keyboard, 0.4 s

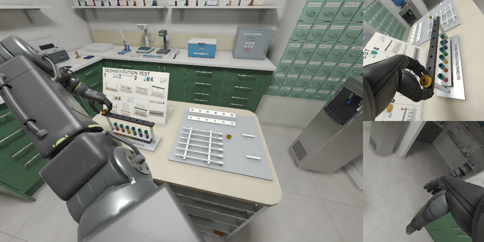R 495 286 -142, 1 100 0, 99 -1 13, 81, tips 13 -10 103, 18 89 104, 3 90 105, -11 90 102, -24 88 86. L -381 384 517, 0 100 0, -95 0 -30, 32, tips 12 -18 104, 20 -63 105, 5 -63 105, -8 -34 51, -18 -34 45. Base. Head 54 41. Camera 1402, 0 66 76, 100 0 0

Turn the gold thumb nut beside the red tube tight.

L> d1 r2 w1 q18 x1 index 0 1 0 middle 0 1 0 ring 0 0 3 little 0 0 3
